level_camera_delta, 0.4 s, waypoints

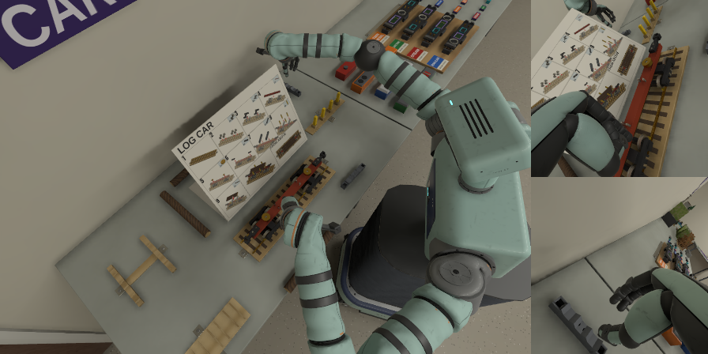R 62 764 905, 1 100 -1, 58 0 82, 28, tips 13 19 104, 20 59 106, 6 60 106. L 37 719 283, 0 100 0, 27 0 -96, 0, tips 18 -37 67, 15 -40 105, 5 -37 62. Base. Camera 1711, -4 87 49, 100 4 0

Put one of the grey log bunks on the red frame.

R497557501501510502500t500501500i500499500m500499500 L501500500500500500500t500500501i500501500m500500500 B500500500
